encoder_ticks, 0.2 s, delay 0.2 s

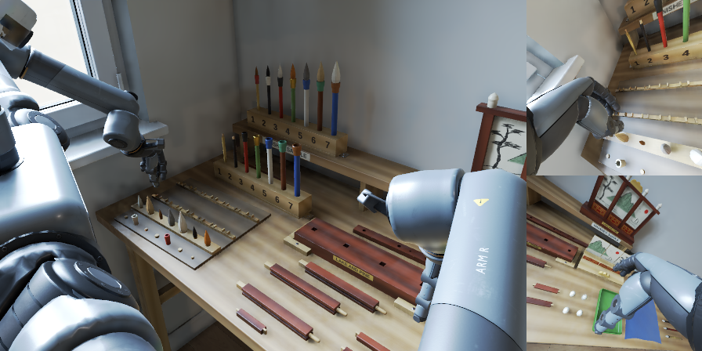R joints 40 93 -31 112 -103 63 -144, 538 -279 263, 0 0 -100, 100 0 0, 96, tips 17 -13 122, 29 106 123, 6 107 125, -18 107 121. L joints 49 129 -84 124 -125 40 -85, 353 525 123, 4 -2 -100, -56 -83 0, 20, tips 16 -29 124, 25 -65 125, 6 -65 125, -13 -40 67. Torso joints 649. Base. Camera 113 -542 711, 41 77 -49, 87 -49 -5
2502,3102,1694,3321,878,2768,412,96,17,-13,122,29,106,123,6,107,125,-18,107,121,2606,3520,1092,3457,628,2504,1076,20,16,-29,124,25,-65,125,6,-65,125,-13,-40,67,649,0,0,2048

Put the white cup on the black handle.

2502,3101,1694,3321,877,2768,412,96,17,-13,122,29,106,124,6,107,125,-18,107,121,2595,3575,974,3553,464,2515,1275,20,16,-28,124,25,-65,125,6,-65,125,-13,-40,67,649,0,0,2048
